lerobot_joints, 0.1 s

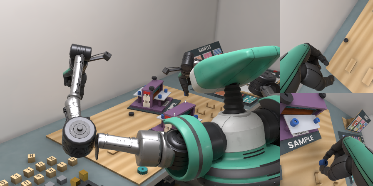R joints 115 37 -84 89 56 -100 61, 644 -203 941, -8 -24 -97, 94 -35 1, 4, tips 15 34 124, 16 61 125, 6 45 63, -10 42 56, -22 41 51. L joints 125 70 -75 94 86 -87 19, 571 360 1052, 0 0 -100, -100 9 0, 15, tips 15 -26 124, 15 -68 126, 7 -44 74, -10 -40 66, -22 -39 60. Torso joints 123. Base. Camera -663 769 1566, 82 -45 -37, -47 -88 2
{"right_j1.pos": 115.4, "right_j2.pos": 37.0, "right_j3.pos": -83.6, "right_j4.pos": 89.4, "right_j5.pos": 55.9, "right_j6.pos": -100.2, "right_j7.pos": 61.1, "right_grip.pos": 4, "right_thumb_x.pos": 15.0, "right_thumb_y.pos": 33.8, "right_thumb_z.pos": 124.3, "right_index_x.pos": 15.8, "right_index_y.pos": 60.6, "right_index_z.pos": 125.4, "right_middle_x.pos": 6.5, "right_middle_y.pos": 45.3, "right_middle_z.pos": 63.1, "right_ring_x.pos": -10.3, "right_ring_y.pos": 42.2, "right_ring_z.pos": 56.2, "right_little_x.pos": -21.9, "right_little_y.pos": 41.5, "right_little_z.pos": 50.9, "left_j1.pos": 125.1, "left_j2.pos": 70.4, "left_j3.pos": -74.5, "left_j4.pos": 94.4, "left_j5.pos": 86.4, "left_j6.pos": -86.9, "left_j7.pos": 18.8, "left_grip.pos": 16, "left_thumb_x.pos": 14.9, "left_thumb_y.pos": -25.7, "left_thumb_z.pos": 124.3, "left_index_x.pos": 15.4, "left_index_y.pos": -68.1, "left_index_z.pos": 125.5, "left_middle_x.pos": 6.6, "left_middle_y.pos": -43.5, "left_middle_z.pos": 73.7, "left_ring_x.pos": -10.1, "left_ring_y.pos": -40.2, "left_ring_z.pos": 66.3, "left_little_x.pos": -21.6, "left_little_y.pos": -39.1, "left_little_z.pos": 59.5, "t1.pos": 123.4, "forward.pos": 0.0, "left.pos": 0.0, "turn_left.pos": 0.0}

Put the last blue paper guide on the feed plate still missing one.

{"right_j1.pos": 118.4, "right_j2.pos": 29.6, "right_j3.pos": -85.5, "right_j4.pos": 87.2, "right_j5.pos": 59.6, "right_j6.pos": -109.7, "right_j7.pos": 73.4, "right_grip.pos": 0, "right_thumb_x.pos": 17.0, "right_thumb_y.pos": 48.0, "right_thumb_z.pos": 120.1, "right_index_x.pos": 17.8, "right_index_y.pos": 47.3, "right_index_z.pos": 121.1, "right_middle_x.pos": 6.5, "right_middle_y.pos": 45.3, "right_middle_z.pos": 63.0, "right_ring_x.pos": -10.6, "right_ring_y.pos": 42.4, "right_ring_z.pos": 56.1, "right_little_x.pos": -21.5, "right_little_y.pos": 41.5, "right_little_z.pos": 50.7, "left_j1.pos": 125.0, "left_j2.pos": 70.4, "left_j3.pos": -74.6, "left_j4.pos": 94.4, "left_j5.pos": 86.4, "left_j6.pos": -86.7, "left_j7.pos": 18.8, "left_grip.pos": 16, "left_thumb_x.pos": 14.8, "left_thumb_y.pos": -25.6, "left_thumb_z.pos": 124.3, "left_index_x.pos": 15.4, "left_index_y.pos": -67.8, "left_index_z.pos": 125.5, "left_middle_x.pos": 6.6, "left_middle_y.pos": -43.7, "left_middle_z.pos": 73.3, "left_ring_x.pos": -10.2, "left_ring_y.pos": -39.9, "left_ring_z.pos": 66.0, "left_little_x.pos": -21.0, "left_little_y.pos": -39.2, "left_little_z.pos": 58.8, "t1.pos": 123.8, "forward.pos": 0.0, "left.pos": 0.1, "turn_left.pos": 0.0}
